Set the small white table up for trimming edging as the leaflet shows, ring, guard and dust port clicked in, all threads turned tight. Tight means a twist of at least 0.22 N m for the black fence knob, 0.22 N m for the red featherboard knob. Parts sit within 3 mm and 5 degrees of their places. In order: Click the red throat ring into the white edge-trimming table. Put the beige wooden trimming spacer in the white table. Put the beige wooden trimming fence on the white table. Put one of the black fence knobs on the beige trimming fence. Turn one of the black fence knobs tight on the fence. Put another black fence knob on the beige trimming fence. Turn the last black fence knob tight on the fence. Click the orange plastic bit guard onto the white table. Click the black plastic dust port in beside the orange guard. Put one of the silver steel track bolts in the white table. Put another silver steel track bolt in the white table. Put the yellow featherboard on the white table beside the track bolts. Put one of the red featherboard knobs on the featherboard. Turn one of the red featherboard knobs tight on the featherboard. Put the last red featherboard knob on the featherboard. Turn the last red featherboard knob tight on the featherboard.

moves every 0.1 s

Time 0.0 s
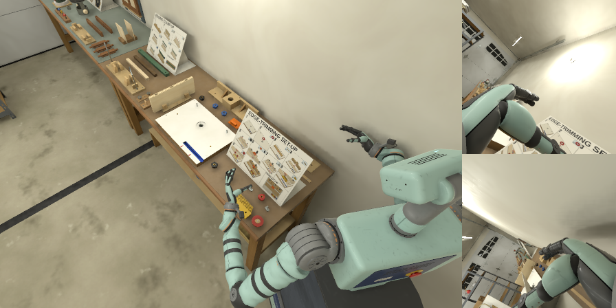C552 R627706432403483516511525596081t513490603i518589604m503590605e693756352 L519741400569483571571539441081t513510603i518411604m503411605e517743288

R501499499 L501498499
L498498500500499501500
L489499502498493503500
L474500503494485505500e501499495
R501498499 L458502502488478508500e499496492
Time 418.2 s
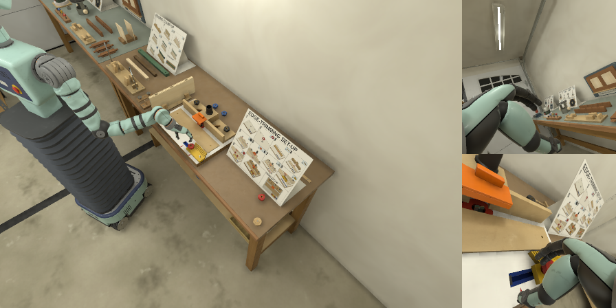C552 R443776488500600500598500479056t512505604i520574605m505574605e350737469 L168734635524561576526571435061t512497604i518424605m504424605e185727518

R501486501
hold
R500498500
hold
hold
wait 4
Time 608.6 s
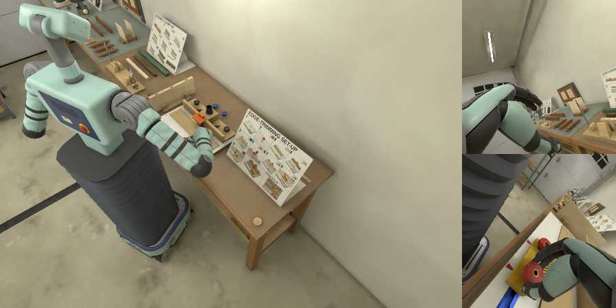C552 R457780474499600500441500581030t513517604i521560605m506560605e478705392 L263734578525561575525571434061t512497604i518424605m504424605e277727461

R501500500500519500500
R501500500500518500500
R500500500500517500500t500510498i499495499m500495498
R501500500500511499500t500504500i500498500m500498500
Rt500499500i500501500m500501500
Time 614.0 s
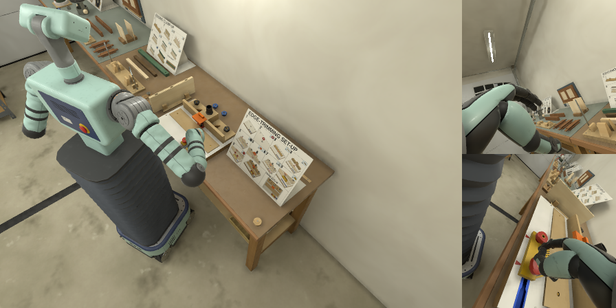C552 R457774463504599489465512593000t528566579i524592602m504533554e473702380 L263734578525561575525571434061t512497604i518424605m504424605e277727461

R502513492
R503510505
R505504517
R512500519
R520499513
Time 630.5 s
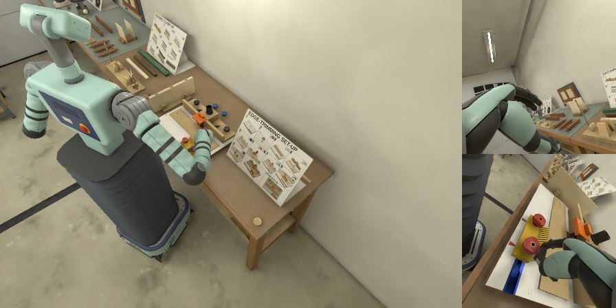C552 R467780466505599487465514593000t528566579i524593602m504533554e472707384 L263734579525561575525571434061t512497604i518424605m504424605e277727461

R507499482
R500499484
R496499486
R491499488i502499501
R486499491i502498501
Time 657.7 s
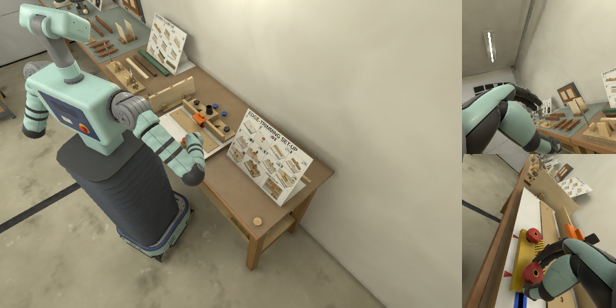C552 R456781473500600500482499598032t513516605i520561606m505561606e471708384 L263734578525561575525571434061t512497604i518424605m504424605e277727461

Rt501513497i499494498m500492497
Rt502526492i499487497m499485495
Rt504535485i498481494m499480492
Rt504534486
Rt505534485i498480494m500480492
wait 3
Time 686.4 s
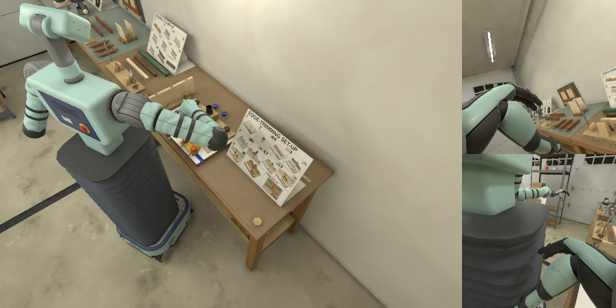C552 R423741464461577449421500561081t513489603i520589604m505589605e493690413 L263734579525561575525571434061t512497604i518424605m504424605e277727461

done
